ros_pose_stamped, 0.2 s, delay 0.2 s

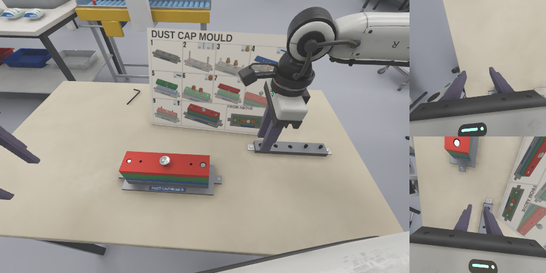R 401 -219 97, 0 1 -100, 97 -23 0, 36. L 380 339 131, 0 0 -100, 97 -24 0, 70. Base. Camera 145 -14 467, 62 -11 -77, -18 -98 0
right_pose: {position: {x: 0.4011, y: -0.2190, z: 0.0973}, orientation: {x: -0.785, y: -0.620, z: -0.002, w: 0.004}}
right_gripper: {position: 0.0355}
left_pose: {position: {x: 0.3800, y: 0.3393, z: 0.1315}, orientation: {x: 0.787, y: 0.617, z: -0.001, w: 0.002}}
left_gripper: {position: 0.0695}
base: {forward: 0.0000, left: 0.0000, turn_left: 0.000}

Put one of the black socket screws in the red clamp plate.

right_pose: {position: {x: 0.4065, y: -0.3313, z: 0.0806}, orientation: {x: -0.785, y: -0.619, z: 0.002, w: 0.001}}
left_pose: {position: {x: 0.3799, y: 0.3393, z: 0.1312}, orientation: {x: 0.787, y: 0.617, z: -0.001, w: 0.002}}
